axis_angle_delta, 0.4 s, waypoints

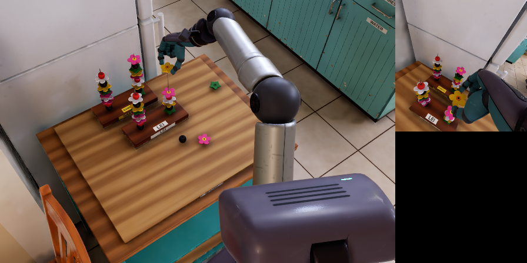R 673 -116 265, -3 38 -93, 98 17 4, 22, tips 15 20 124, 15 70 125, 6 44 67, -10 41 60, -21 40 54. Base. Camera -91 335 1141, 47 -35 -81, -58 -82 2

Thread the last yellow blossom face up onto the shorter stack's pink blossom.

position: 0.0 0.0 -0.9; rotation: 0.76 -0.04 0.65 0.2; gripper: 0.8; thumb: 0.0 0.5 -0.1; index: 0.1 -0.5 -0.1; middle: 0.0 0.0 0.0; ring: 0.0 0.0 0.0; little: 0.0 0.0 0.0
base: 0.0 -0.1 0.0
